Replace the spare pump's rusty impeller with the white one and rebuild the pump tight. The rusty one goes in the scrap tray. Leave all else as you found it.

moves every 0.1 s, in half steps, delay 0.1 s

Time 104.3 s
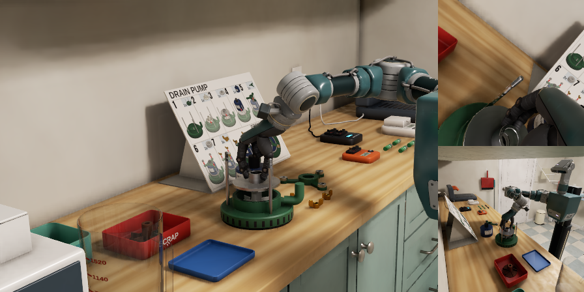C514 R523605592500600500423500563027t515526624i524567626m507569625r490543556l478542551e609557626

hold
R500500500
R499504502
R499508502
R500508500
R500510497
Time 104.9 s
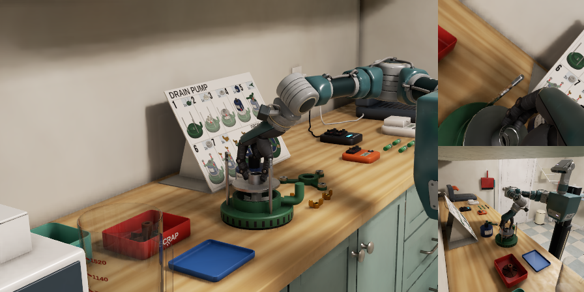C514 R522606592500600500423500563027t515526624i524567626m507569625r490543556l478542551e610557626

R501510496
R501510496
R500508497
R500510497
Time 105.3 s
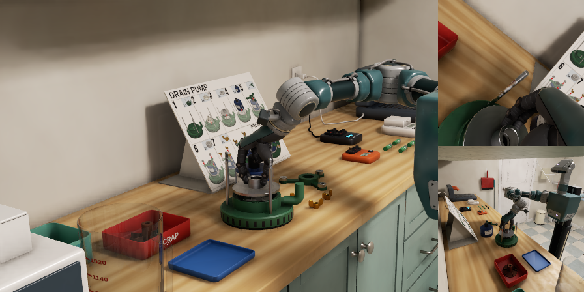C514 R522608592500600500423500563027t515526624i524567626m507569625r490543556l478542551e609559626

R500510497
R501508496
R500506497
R501504498
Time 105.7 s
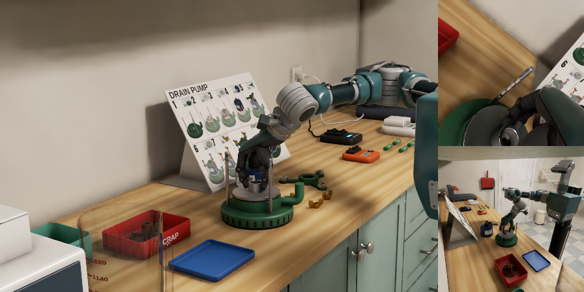C514 R522611592500600500423500563027t515526624i524567626m507569625r490543556l478542551e609560626

hold
hold
R500500497501500498500
hold
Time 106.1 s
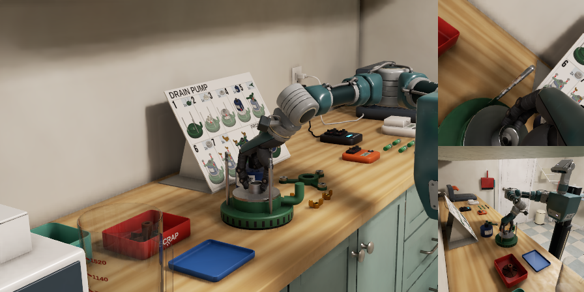C514 R522611592500600500423500563027t515526624i524567626m507569625r490543556l478542551e610560626

hold
Rt502518495i498491497m499492497
Rt501506499i499497499m500497499
Rt500499500i500501500m500501500
R501494498t500499500i500501500m500501500
R503478497t500499500i500502500m500502500
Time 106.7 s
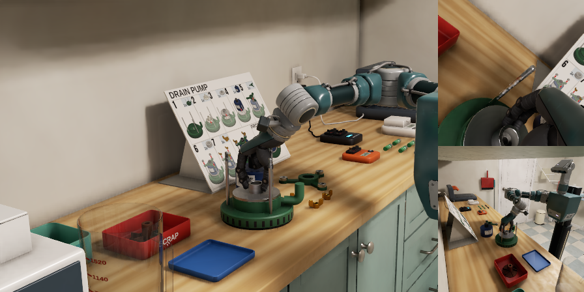C514 R522611593500600500423500563031t515524624i524568626m507570625r490543556l478542551e609560626

R501458496t500498500i500502500m500502500
R501428496t500495500i500507500m500505500r500499501l500499501e506460500
R500408497t500494500m500505500r500500503l500500503
R500402497t500496500m500503500r500499504l500499504
